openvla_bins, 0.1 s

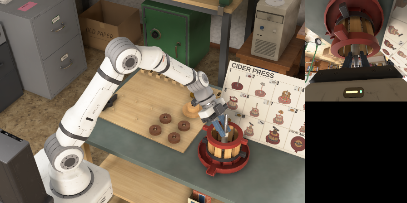R 281 116 1636, 50 85 15, 69 -49 53, 24. Base. Camera 1303, -5 -76 -65

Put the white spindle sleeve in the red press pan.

128 132 132 128 128 128 0 128 128 128
